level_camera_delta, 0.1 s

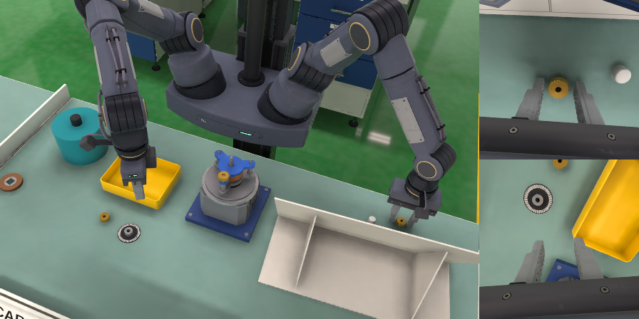R -191 785 614, 0 100 0, -13 0 99, 36. L 449 900 621, 0 100 -1, -94 0 35, 36. Base. Camera 916, 3 74 67, 100 -4 0

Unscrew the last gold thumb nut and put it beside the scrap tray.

R547474501500546500500 L500500500 B500500500
